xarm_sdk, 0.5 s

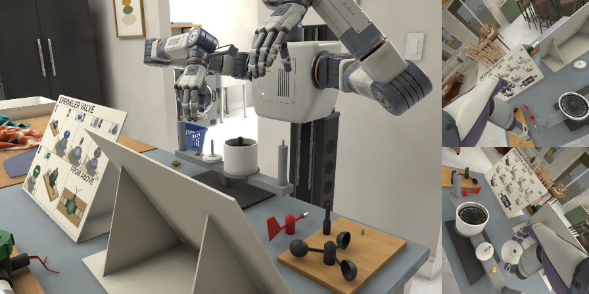R 499 16 210, 0 0 -100, 86 50 0, 52, tips 16 14 124, 24 81 126, 6 81 125, -10 43 56, -22 42 51. L 502 292 347, 0 0 -100, -100 0 0, 96, tips 15 12 123, 21 -106 124, 4 -106 125, -13 -107 122, -28 -104 102. Camera 1124 820 417, -63 -72 -29, -74 67 -3
right.set_servo_cartesian([499.3, 15.7, 209.6, -179.8, -0.1, 120.1])
right.set_gripper_position(461)
right.move_thumb(15.5, 14.0, 124.1)
right.move_index(24.0, 81.2, 125.6)
right.move_middle(6.3, 81.1, 125.3)
right.move_ring(-10.5, 42.5, 55.9)
right.move_little(-22.1, 42.0, 50.8)
left.set_servo_cartesian([501.7, 291.6, 347.1, 180.0, 0.0, -90.0])
left.set_gripper_position(850)
left.move_thumb(15.0, 12.0, 123.1)
left.move_index(21.1, -105.7, 124.2)
left.move_middle(4.0, -106.2, 125.3)
left.move_ring(-12.6, -106.9, 121.5)
left.move_little(-28.2, -104.4, 102.2)

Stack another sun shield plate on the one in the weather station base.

right.set_servo_cartesian([481.2, 59.0, 159.3, -179.9, -0.2, 120.2])
right.set_gripper_position(329)
right.move_thumb(16.3, 26.0, 122.6)
right.move_index(22.8, 75.5, 124.7)
right.move_middle(6.3, 74.1, 123.4)
right.move_ring(-10.2, 42.3, 55.9)
right.move_little(-21.6, 42.0, 50.7)
left.set_servo_cartesian([501.7, 291.4, 347.2, 180.0, 0.0, -90.0])
